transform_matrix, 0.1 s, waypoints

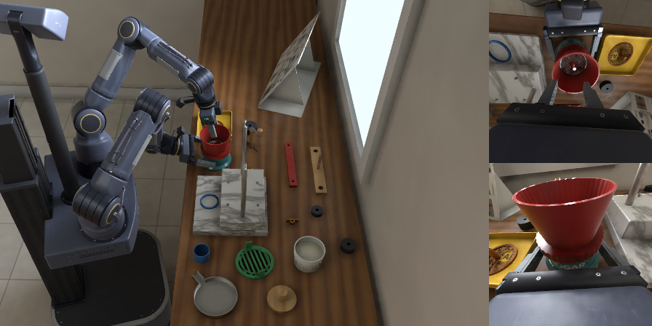R 475 88 38, 93 -14 -35, -15 -99 0, 110. L 484 70 179, 19 2 -98, 28 96 8, 50. Base. Camera 201 -1245 1396, 20 66 -72, 96 -26 3
right matrix: 0.341 -0.146 0.929 0.475 -0.052 -0.989 -0.136 0.088 0.939 -0.002 -0.345 0.038; gripper: 0.110
left matrix: -0.941 0.277 0.193 0.484 0.287 0.958 0.025 0.070 -0.178 0.079 -0.981 0.179; gripper: 0.050
base: 0.000 0.000 0.000

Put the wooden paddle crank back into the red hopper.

right matrix: 0.440 -0.144 0.886 0.405 -0.063 -0.990 -0.130 0.097 0.896 0.001 -0.444 0.068
left matrix: -0.839 -0.494 0.229 0.531 -0.519 0.852 -0.064 0.088 -0.163 -0.173 -0.971 0.179
base: 0.000 0.001 0.001
